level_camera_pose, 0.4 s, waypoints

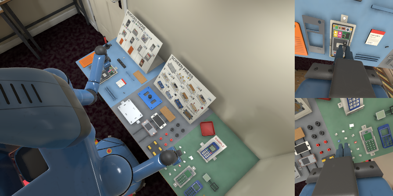R 188 1259 173, 38 91 19, 45 0 -89, 6. L -308 1321 818, 0 100 0, 62 0 -79, 11. Base. Camera 1407, 0 92 40, 100 0 0
R547815293538591519545500411006 L423830455500600500562500421011 B500500500

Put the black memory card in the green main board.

R547814294538591519545500411008 L423831455500600500562500421009 B500501500
